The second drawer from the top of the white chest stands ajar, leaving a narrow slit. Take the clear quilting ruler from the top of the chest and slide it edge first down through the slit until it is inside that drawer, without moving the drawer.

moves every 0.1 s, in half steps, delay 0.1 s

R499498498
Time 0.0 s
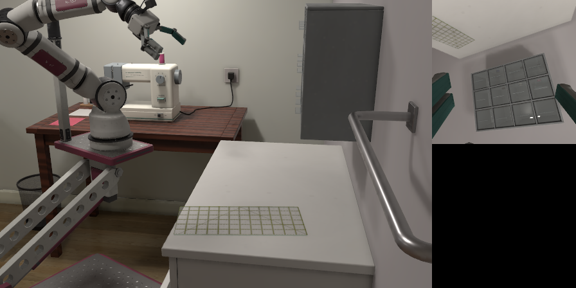C518 R467538604574559468550483585120e337523626

R503502495501506504500
R505506490503518509500
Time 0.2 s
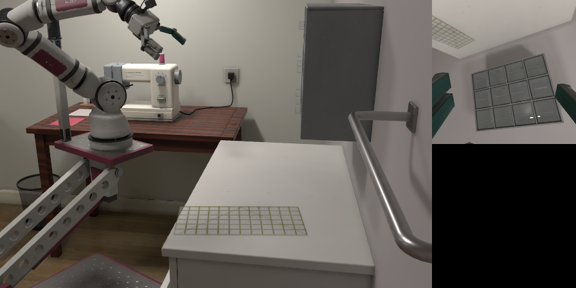C518 R467538603574560468551483585120e337523626

R510510486507528515500
R513514481508536518500
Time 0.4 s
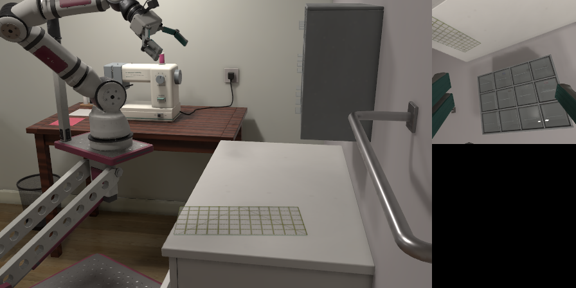C518 R467539602568563463558484580120e339519629

R515520476512544517500
R518522471513550515500
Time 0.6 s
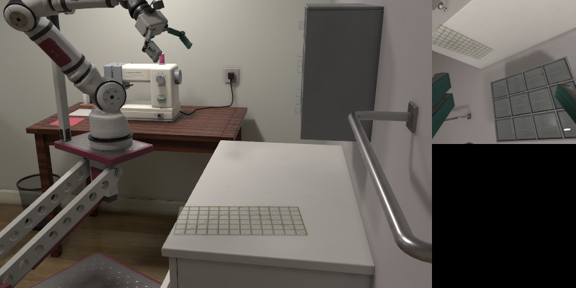C518 R469541600558569457570485570120e345511635

R518526466516554511500e596436541
R518528465517556507500e599448532
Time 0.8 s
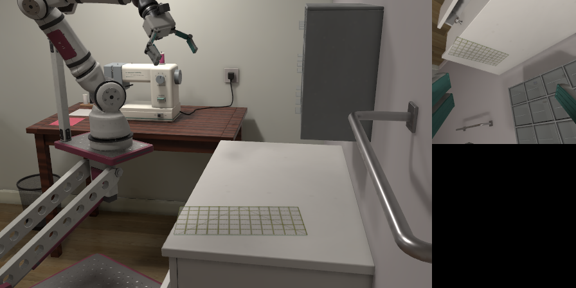C518 R471544597545575451583486554120e355503641

R519528462515558501500e607448548
R519528462514556497500
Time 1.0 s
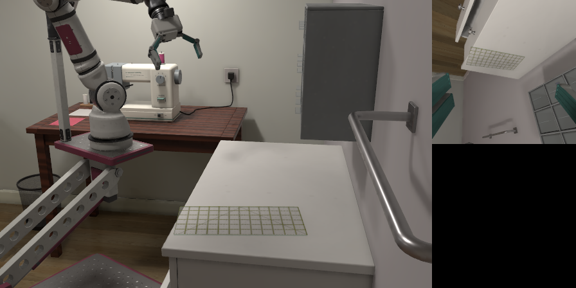C518 R473548593532579448593484534120e366497644

R518530460513556496500
R518528460512556492500
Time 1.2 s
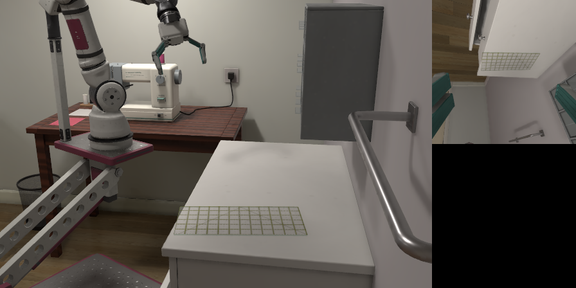C518 R475551589521581446598482512120e378492651

R518528460511556488500
R516530459510556486500
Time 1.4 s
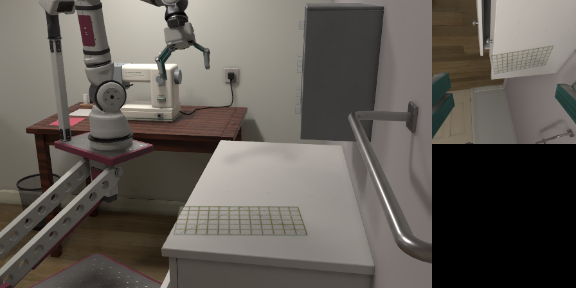C518 R477554584513583446597479490120e390489656

R518532458509556484500
R518532458509556482500
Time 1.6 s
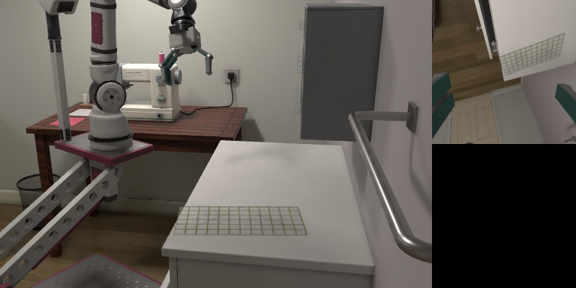C518 R479558580506585448591474468120e404488663

R516530459508554480500
R515532457508556478500
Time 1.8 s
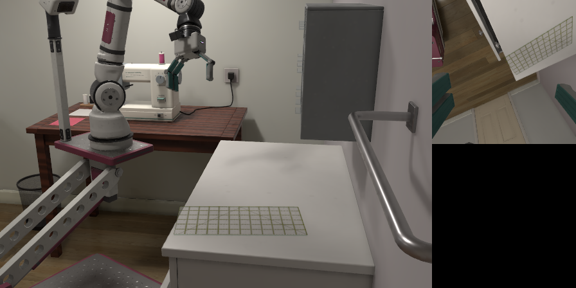C518 R481562576501586450581470449120e420490669

R517532456506556479500
R516532459505554477500
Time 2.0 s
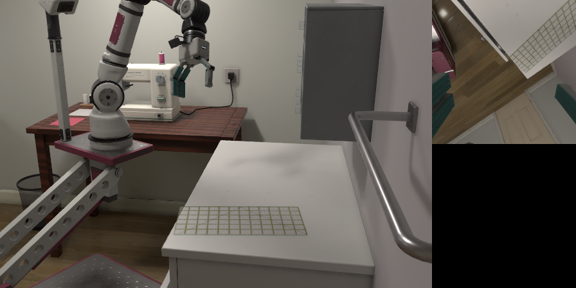C518 R483566571497588453565466432120e432493670

R514532459505552477500
R513532458504554475500
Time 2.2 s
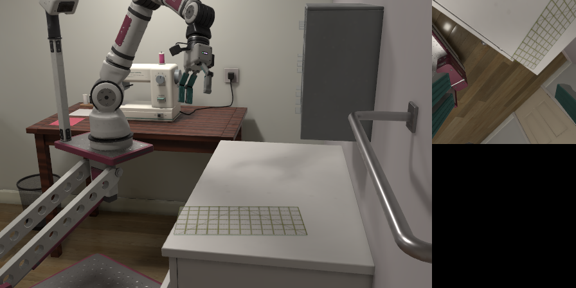C518 R485569566495589455546462420120e441497668

R515532457504554475500
R513532458504552475500
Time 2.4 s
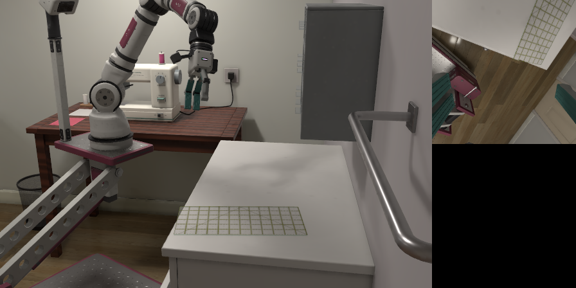C518 R486572563494590457530461413120e449501664

R513532458504552475500
R513532458502552476500
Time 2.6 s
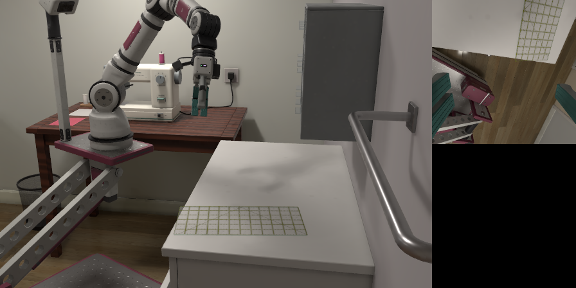C518 R489577557494592461503461408120e455505660

R512532456502552474500e544544462
R512534456504554473500e539544459
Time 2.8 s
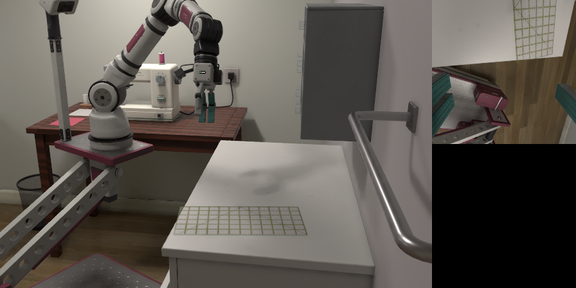C518 R490581552494593463481463409120e460510656

R513534458504554473500
R513532458504552473460
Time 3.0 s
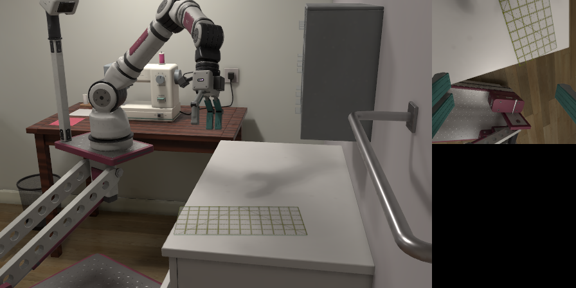C518 R492584549495594465464466413120e464515651

R512534456506552473460
R512534456506552473460
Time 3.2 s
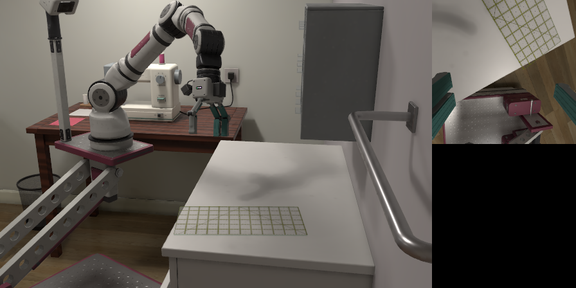C518 R494589543498595468440473425111e467519647

R514534455506554473460
R514534455506552473460
